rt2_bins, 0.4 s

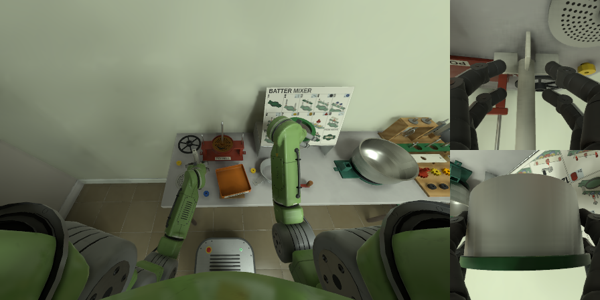R 532 -306 328, 55 -54 -64, 70 72 0, 112, tips 19 -65 149, 18 63 148, -18 70 146, -18 -70 145. L 520 150 66, 65 12 -75, -18 98 0, 42, tips 18 29 146, 18 -29 146, -18 -30 146, -18 30 146. Base. Head 0 55. Camera 106 -1 813, 58 0 -82, 0 -100 0

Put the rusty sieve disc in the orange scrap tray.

0 128 128 128 128 128 128 58 129 128 128 128 128 128 128 128 128 128 127 128 132 82 167 134 133 94 170 128 128 128 128 128 128 128 128 128 128 128 128 128 128 128 128 128
